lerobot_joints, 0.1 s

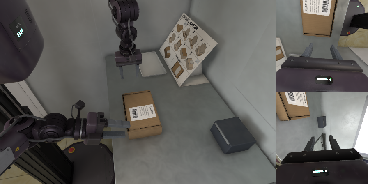R joints -22 48 -64 127 70 -14 -76, 351 -176 995, 94 -1 -34, 34 -1 94, 50. L joints 95 32 -117 108 -65 -4 73, 415 122 977, 0 0 -100, -100 1 0, 60. Torso joints 870. Base. Camera 353 -466 1456, 12 70 -71, 98 -19 -2
{"right_j1.pos": -21.5, "right_j2.pos": 47.9, "right_j3.pos": -63.7, "right_j4.pos": 126.5, "right_j5.pos": 69.5, "right_j6.pos": -13.6, "right_j7.pos": -75.6, "right_grip.pos": 45, "left_j1.pos": 94.6, "left_j2.pos": 32.2, "left_j3.pos": -117.2, "left_j4.pos": 108.0, "left_j5.pos": -65.1, "left_j6.pos": -3.9, "left_j7.pos": 73.4, "left_grip.pos": 54, "t1.pos": 869.9, "forward.pos": 0.0, "left.pos": 0.0, "turn_left.pos": 0.0}

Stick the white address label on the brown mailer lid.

{"done": true}
